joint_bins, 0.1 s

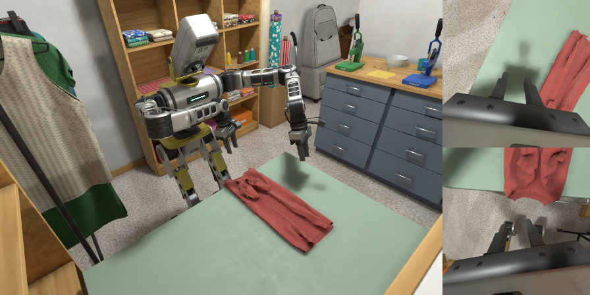R joints 103 16 -97 122 -94 77 90, 319 22 892, 19 13 -97, 31 -95 -6, 39. L joints 100 42 -103 91 -97 69 67, 562 209 887, 34 -2 -94, 26 -96 11, 33. Torso joints 322. Base. Camera 1031 -527 1523, -68 47 -57, 60 79 -7

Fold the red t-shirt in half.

129 131 126 133 121 127 122 94 129 131 127 139 121 126 124 82 128 128 128 128
